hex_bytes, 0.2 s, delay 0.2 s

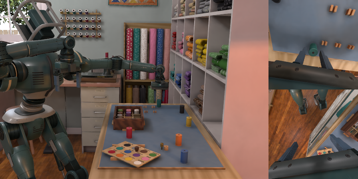R -309 293 1342, 0 100 0, 66 0 75, 110. L 178 498 1921, 0 100 0, -100 0 5, 44. Base. Camera 560, 0 22 98, 100 -1 0

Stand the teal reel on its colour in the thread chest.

800800800800800800000802800804800800800F70800800800
